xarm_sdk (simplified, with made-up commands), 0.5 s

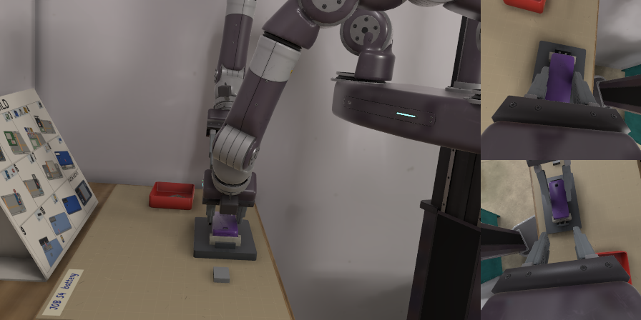R 328 -265 143, 20 56 -81, 94 -33 1, 48. L 371 -149 67, -23 -63 -74, -94 34 0, 47. Base. Camera 761 760 391, -41 -89 -21, -91 40 8
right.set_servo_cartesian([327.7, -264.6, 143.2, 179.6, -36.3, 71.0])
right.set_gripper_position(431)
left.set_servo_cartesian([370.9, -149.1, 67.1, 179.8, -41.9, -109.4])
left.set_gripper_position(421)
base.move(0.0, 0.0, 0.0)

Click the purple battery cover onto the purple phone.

right.set_servo_cartesian([329.8, -265.5, 142.2, 179.8, -36.2, 70.9])
left.set_servo_cartesian([371.2, -149.0, 65.1, 179.5, -42.0, -109.3])
left.set_gripper_position(566)
base.move(0.1, 0.0, 0.0)
